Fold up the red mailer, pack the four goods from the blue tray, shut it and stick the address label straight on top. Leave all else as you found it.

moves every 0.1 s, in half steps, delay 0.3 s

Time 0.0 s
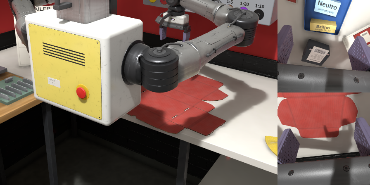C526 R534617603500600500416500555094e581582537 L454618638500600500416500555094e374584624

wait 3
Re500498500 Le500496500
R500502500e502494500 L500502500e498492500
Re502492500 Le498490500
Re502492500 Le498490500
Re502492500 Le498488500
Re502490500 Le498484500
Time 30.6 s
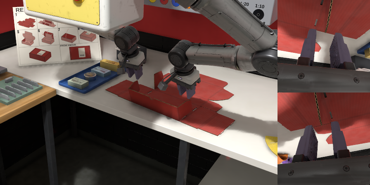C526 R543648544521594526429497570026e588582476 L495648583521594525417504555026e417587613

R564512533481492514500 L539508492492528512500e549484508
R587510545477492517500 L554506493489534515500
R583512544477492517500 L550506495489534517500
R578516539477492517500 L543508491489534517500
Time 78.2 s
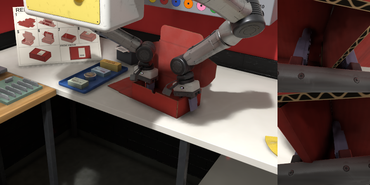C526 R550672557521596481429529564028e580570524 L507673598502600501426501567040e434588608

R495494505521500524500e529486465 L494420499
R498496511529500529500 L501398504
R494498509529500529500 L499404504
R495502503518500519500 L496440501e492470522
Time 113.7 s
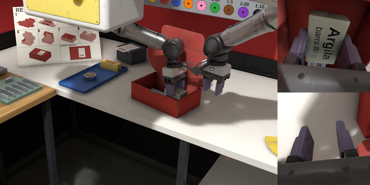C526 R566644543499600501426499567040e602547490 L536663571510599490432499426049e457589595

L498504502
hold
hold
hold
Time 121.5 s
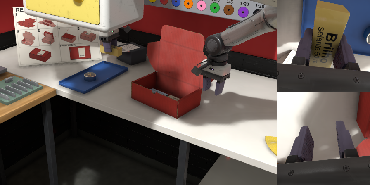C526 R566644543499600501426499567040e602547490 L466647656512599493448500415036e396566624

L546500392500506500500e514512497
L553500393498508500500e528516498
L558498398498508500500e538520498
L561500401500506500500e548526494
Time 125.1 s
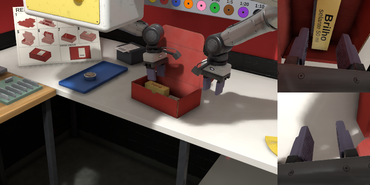C526 R566644543499600501426499567040e602547490 L516650588511599491433500426048e436583612

L384502562500494500500e384476521
L386502561500492500500e388472512
L386504561498492500500e391468507
L386504561498494502500e396464502
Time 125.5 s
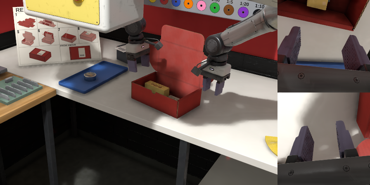C526 R566644543499600501426499567040e602547490 L496646599511599491436501423071e417578619

L386502561500494502500e399462495
L388502561500492500500e403462488
L388504561500492500500e409460485
L392508558500494500500e421464482
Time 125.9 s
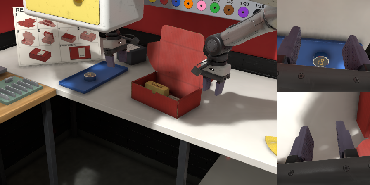C526 R566644543499600501426499567040e602547490 L472647612511599491440500420071e394571621

L403516551500494500500e437470483
L436546534
L471572516
L495556503
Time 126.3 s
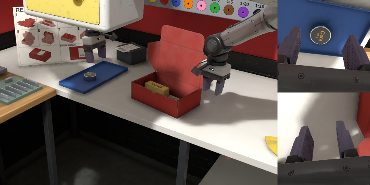C526 R566644543499600501426499567040e602547490 L449648625512599492444500417071e375563618

L500520500
L498500502
hold
hold
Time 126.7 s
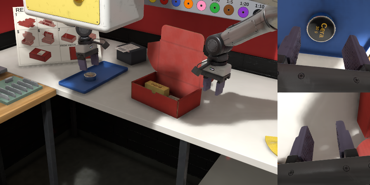C526 R566644542499600501426499567040e602547490 L443659628512599492445500416071e372565616

hold
hold
L502500500
hold
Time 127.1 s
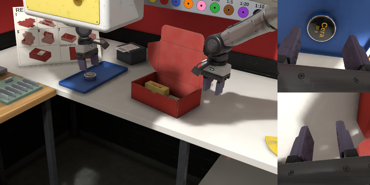C526 R566644543499600501426499567040e602547490 L442659628512599492445500416071e372565616

hold
hold
L500526502
L501550506
L503556503
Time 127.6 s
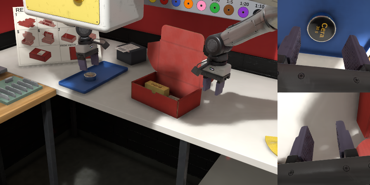C526 R566644543499600501426499567040e602547490 L443659628512599492445500416071e373565616

L500544502
L498532500
L500522498
L502512500
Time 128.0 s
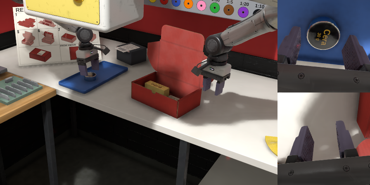C526 R566644543499600501426499567040e602547490 L443667629512599492445500416071e376570615

hold
hold
hold
hold
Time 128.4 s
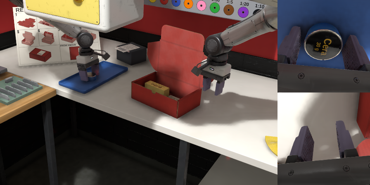C526 R566644543499600501426499567040e602547490 L443672629512599492445500416071e378573614

hold
L498500500500500500497
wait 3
L500500500500500500497
hold
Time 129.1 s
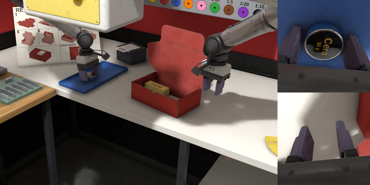C526 R566644543499600501426499567040e602547490 L443672629512599492445500416071e378573614

L500500500500500500497
hold
L500500500500500500497
hold
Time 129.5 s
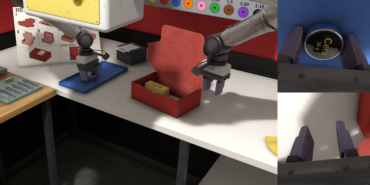C526 R566644543499600501426499567040e602547490 L443672629512599492445500416065e378573614

L500500500500500500497
hold
L500500500500500500497
hold
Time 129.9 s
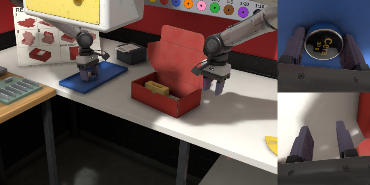C526 R566644543499600501426499567040e602547490 L443672629512599492445500416059e378573614

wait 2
L500460500
L502420500e472454512
L502402502
L509410496
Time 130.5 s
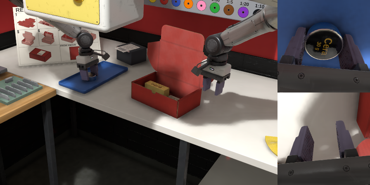C526 R566644543499600501426499567040e602547490 L443671629512599492445500416056e378573614

L529430482
L549452469500502500500
L574474455500504500500
L592490443500506500500e565526519
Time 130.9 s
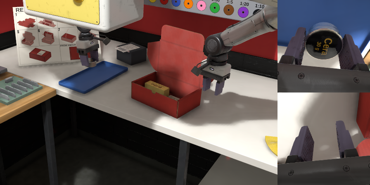C526 R566644543499600501426499567040e602547490 L444652628512599493445501416056e372563616

L601498437
L601500437500504500500
L599500436498506500500
L599500438500506500500e593534503
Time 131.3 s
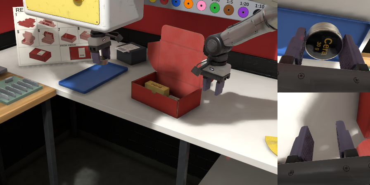C526 R566644543499600501426499567040e602547490 L460647618512599492443501418056e379565619

L602500439500506500500e598530499
L602500439e601530495
L601500436500504500500e601530486
L599500438500506500500e602526480
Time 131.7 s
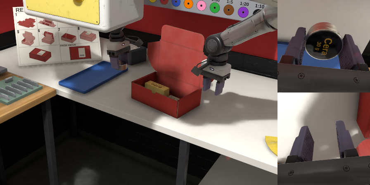C526 R566644543499600501426499567040e602547490 L482647605511599492440500420056e398573620

L602498439500506498500e603522474
L601498437500506498500e604520470
L599498438e603516464
L599500438500504500500e603512457
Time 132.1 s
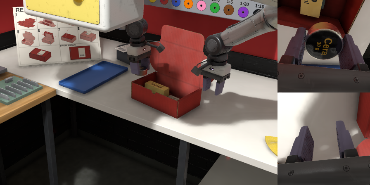C526 R566644543499600501426499567040e602547490 L503647591511599491437500422056e420579618

L598502440500506500500e600510450
L588510444e589508446
L560534463e559514453
L529560482502502498500
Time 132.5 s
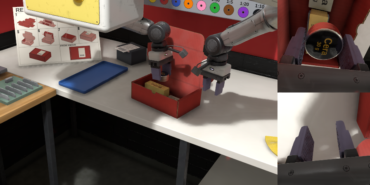C526 R566644543499600501426499567040e602547490 L525647578510599491434500425056e442583610

L505576497
L498574500
L498556500500500500500
L500532500
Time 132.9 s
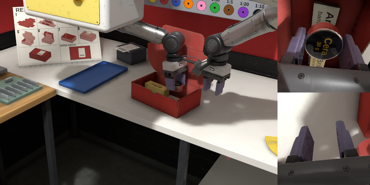C526 R566644543499600501426499567040e602547490 L536656571511599491433500426056e456586600

L498514502
hold
L500500500
hold
